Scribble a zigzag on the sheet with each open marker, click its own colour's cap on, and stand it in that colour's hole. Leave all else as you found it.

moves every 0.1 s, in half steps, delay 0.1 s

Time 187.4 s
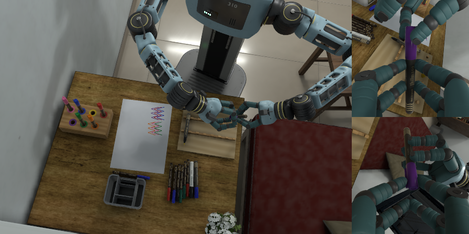C568 R557753354584552483553429546010t518489628i519515631m481503627r481494627e479732432 L567765363419559508486468594007t519511629i519489630m481488630r481511630e669728410

R497496503
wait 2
R495496504 L499500503t499470480i500543464m500542465r500457463
L497500503t500489495i500518491m500518491r500482491
R493496504 Lt500501500i500499500m500499500r500501500
R493496504 L495500504t501503500i500497500m500497500r500503500
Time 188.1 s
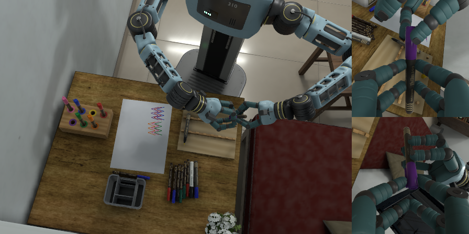C568 R557752354584552483553429546010t518489628i519515631m481503627r481494627e478732432 L567765363419558508486468594008t519512630i519488630m481488630r481512631e668728410

R493496504 L495500504t500503500i500496500m500496500r500503500
R491498505 L497498503
R487496504 L509492501
R476494505 L523484499500498500500
R449486510499506504500e466486513 L527482498503494497500
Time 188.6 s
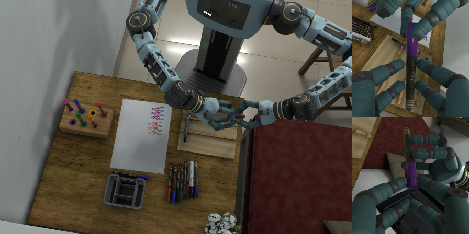C568 R555752354584552483553429546010t518489628i519515631m481503627r481494627e477732433 L567765363419559508486467593016t519516630i519484630m481483630r481515631e668728409

R420480512499512511500e445476525 L518484498506490494500t500501500i500499500m500499500r500503500
R392472515499520517500e426462540 L498496501512486490500t500502501i500498501m500498501r500504500
R375470516499526523500e423454549 L477506501513482488500t500503501i500497501
R369466516499532525500e425448555 L465514502515480487500m500498501
R366466514498534528500e434446556 L461518502514480485500
